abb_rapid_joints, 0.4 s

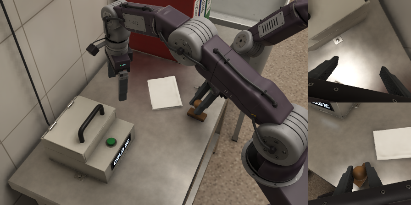R joints -43 45 96 56 25 89, 371 231 53, 4 52 -85, 100 -9 0, 29. L joints 28 59 47 -5 72 -116, 514 452 96, 0 8 -100, 100 1 0, 104. Torso joints 686. Camera -244 612 856, 63 -24 -74, -36 -93 0
T_ROB_R: MoveAbsJ [-43.3,45.1,96.0,56.0,24.9,89.3], vmax, fine, tool0;
T_ROB_R: g_MoveTo 29.4;
T_ROB_L: MoveAbsJ [28.0,58.5,47.1,-4.6,72.0,-116.0], vmax, fine, tool0;
T_ROB_L: g_MoveTo 104.3;
Set_torso [686.2];

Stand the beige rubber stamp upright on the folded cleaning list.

T_ROB_R: MoveAbsJ [-43.3,42.8,95.1,50.7,26.7,95.1], vmax, fine, tool0;
T_ROB_R: g_MoveTo 0.0;
T_ROB_L: MoveAbsJ [28.0,58.5,47.2,-4.6,72.0,-116.0], vmax, fine, tool0;
